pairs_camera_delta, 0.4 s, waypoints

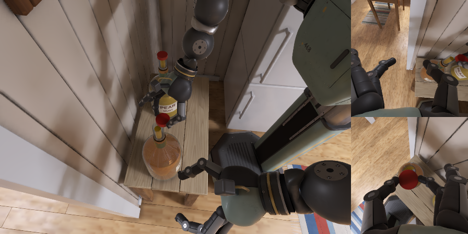R -38 0 554, -39 76 52, -68 -62 39, 39, tips 0 -31 144, 23 80 145, 0 25 146, -23 88 140. L 17 155 354, -82 25 52, 7 -85 53, 60, tips 0 40 145, 23 -102 129, 0 -38 146, -23 -103 129. Base. Camera 888, 0 -53 -85

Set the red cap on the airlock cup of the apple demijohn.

R: position x=-16 y=+16 z=-1 rotation rx=-0.1 ry=+0.1 rz=+0.6 grip=-14 thumb thumb_x=+0 thumb_y=+13 thumb_z=-3 index index_x=+0 index_y=+0 index_z=+0 middle middle_x=+0 middle_y=-18 middle_z=-6 | L: position x=+0 y=-1 z=+0 rotation rx=+0.0 ry=+0.0 rz=+0.1 grip=+1 thumb thumb_x=+0 thumb_y=+1 thumb_z=+1 index index_x=+0 index_y=+0 index_z=+0 middle middle_x=+0 middle_y=+0 middle_z=+0 ring ring_x=+0 ring_y=+1 ring_z=+0 | base forward=+0 left=+0 turn_left=+0.0
